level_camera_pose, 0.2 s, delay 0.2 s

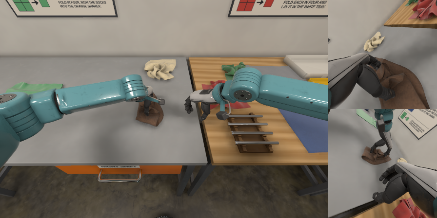R 124 424 347, 0 100 0, -70 0 71, 40, tips 15 19 124, 21 74 125, 4 74 125. L -68 468 429, 0 100 2, -7 2 -100, 72, tips 15 -3 124, 21 -90 125, 4 -91 125. Base. Head 0 49. Camera 1317, 0 75 66, 100 0 0
R531606337500600500430500571040t500500500i500500500m500500500 L483617357500600502493502400072t500500500i500500500m500500500 B500500500 E500500

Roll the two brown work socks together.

Rt500501500 L483611358500600506491506401072
